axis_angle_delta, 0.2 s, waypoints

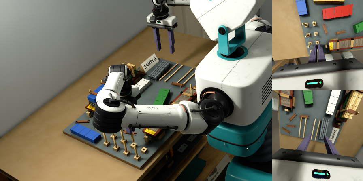R 531 -271 147, 0 0 -100, 100 3 0, 59. L 391 220 108, 1 0 -100, -6 -100 0, 5. Base. Camera -486 1152 1203, 53 -61 -58, -81 -56 -15

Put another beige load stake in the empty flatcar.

right position: 0.0 0.0 0.0
left position: -0.1 -2.7 2.3; rotation: 0.51 0.82 0.27 0.1; gripper: 0.0
base: 0.0 0.0 0.0
